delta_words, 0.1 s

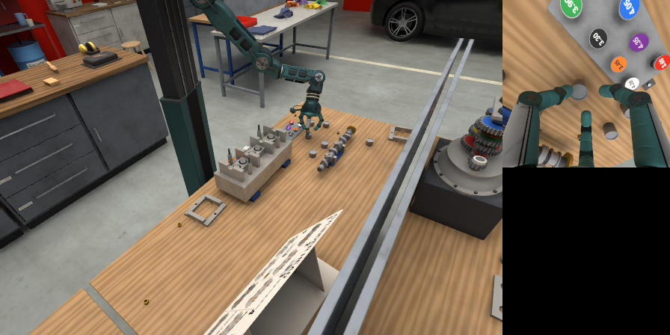R 245 753 1163, 1 100 5, 35 -5 94, 48, tips 0 -32 152, 28 16 152, -28 16 152. Base. Camera 799, -4 65 76, 100 6 0

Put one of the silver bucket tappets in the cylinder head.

R left 3 up 4 near 5 tipnear 1 ccw 9 open 1t500500500i500500500m500500500 B500500500
